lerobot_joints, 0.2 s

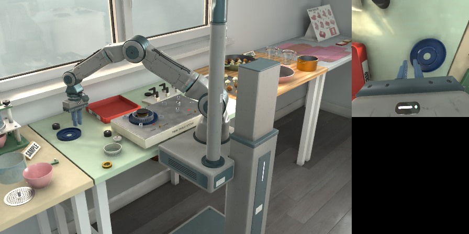R joints -32 52 -2 70 6 58 18, 602 348 41, -2 7 -100, -17 98 7, 15. Torso joints 481. Base. Camera -801 1013 795, 66 -61 -44, -69 -73 -1
{"j1.pos": -32.3, "j2.pos": 52.0, "j3.pos": -1.7, "j4.pos": 69.6, "j5.pos": 6.2, "j6.pos": 57.7, "j7.pos": 18.0, "grip.pos": 14, "t1.pos": 480.9, "forward.pos": 0.0, "left.pos": 0.0, "turn_left.pos": 0.0}

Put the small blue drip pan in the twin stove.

{"j1.pos": -32.5, "j2.pos": 52.8, "j3.pos": -1.7, "j4.pos": 70.1, "j5.pos": 6.2, "j6.pos": 56.5, "j7.pos": 18.0, "grip.pos": 14, "t1.pos": 480.9, "forward.pos": 0.0, "left.pos": 0.0, "turn_left.pos": 0.0}
